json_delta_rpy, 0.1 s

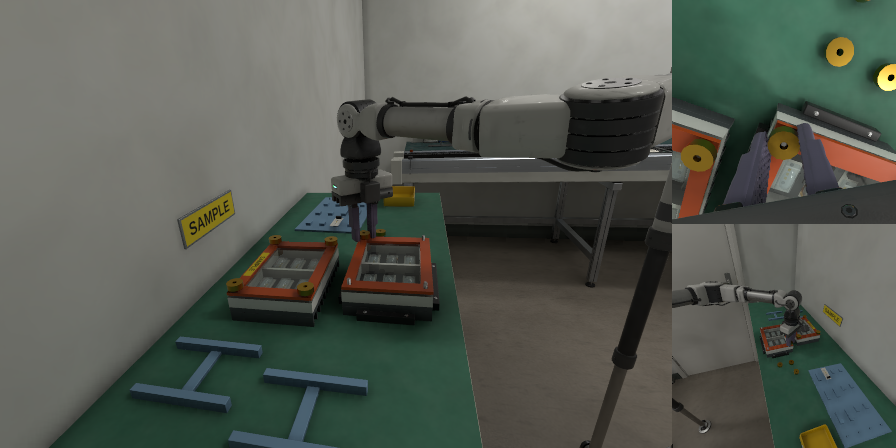R 813 -90 65, 0 0 -100, -93 -36 0, 25. Base. Camera 868 574 346, 0 -93 -36, -100 2 -6

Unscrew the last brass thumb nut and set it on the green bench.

{"arm": {"position": {"x": -0.2, "y": -0.4, "z": -0.9}, "rotation": {"roll": 0.0, "pitch": 0.0, "yaw": 0.2}, "grip": 0.00}}
